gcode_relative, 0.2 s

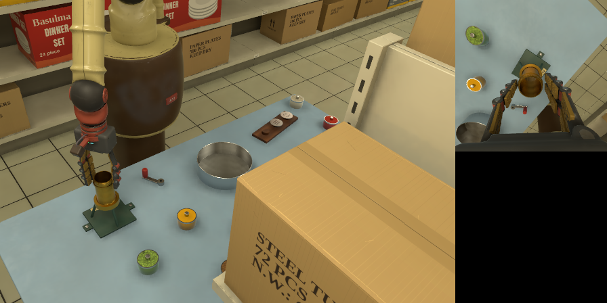R 340 -458 162, 0 0 -100, -94 -35 0, 65. Base. Camera 1043 -973 977, -39 66 -64, 82 57 8

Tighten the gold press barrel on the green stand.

G91 G1 X-0.1 Y0.0 Z-0.8 A0.0 B0.1 C0.8 S51.4
